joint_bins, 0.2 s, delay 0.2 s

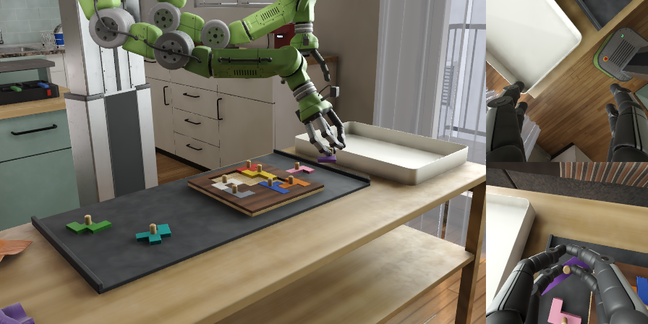R joints -31 20 38 31 139 71 -70, 673 68 107, 57 -3 -82, -5 -100 0, 0, tips 18 -7 146, 18 6 146, -18 12 147, -18 -13 147. L joints 38 -28 87 57 125 151 114, 400 408 216, 9 -7 -99, -85 -52 -4, 126, tips 18 74 147, 18 -74 147, -18 -74 147, -18 74 147. Torso joints 785. Base. Camera 1186 -1064 484, -55 77 -32, 82 58 -2

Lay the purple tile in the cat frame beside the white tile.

124 134 124 125 110 146 154 0 128 127 128 128 128 128 128 128 128 128 128 128 128 128 128 128 128 128 128 255 128 128 128 128 128 128 128 128 128 128 128 128 128 128 128 128
